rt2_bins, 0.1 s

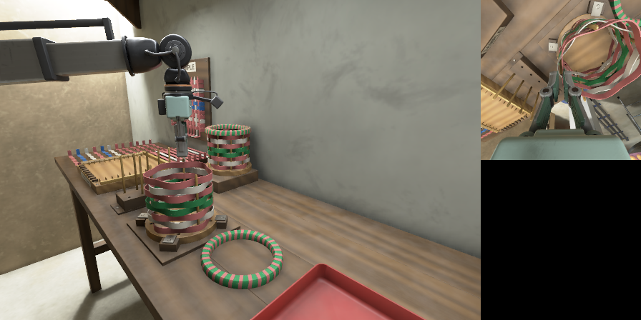R 664 -345 175, 0 0 -100, -59 -80 0, 7. Base. Camera 364 -893 327, 65 71 -28, 74 -67 0

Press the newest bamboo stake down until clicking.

0 123 137 128 128 128 117 202 128 128 128
